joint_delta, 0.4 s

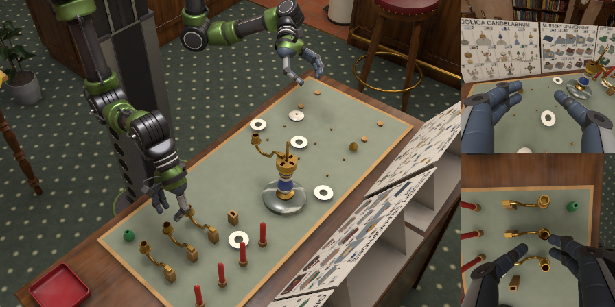R joints 12 6 114 2 -79 159, 535 -340 147, 0 -20 -98, -100 -9 2, 32, tips 0 -25 145, 12 24 147, -12 25 146. L joints 30 -10 124 72 -96 41, 520 251 236, 88 -23 -42, -25 -97 0, 50, tips 0 34 146, 12 -33 146, -12 -34 147. Torso joints 718. Base. Camera 1182 -725 1112, -50 48 -72, 72 70 -4

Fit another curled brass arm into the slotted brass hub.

R575493444461580511500t500500500i500500500m500500500 L500500500500500500501t500499500i500500500m500500500 B500500500
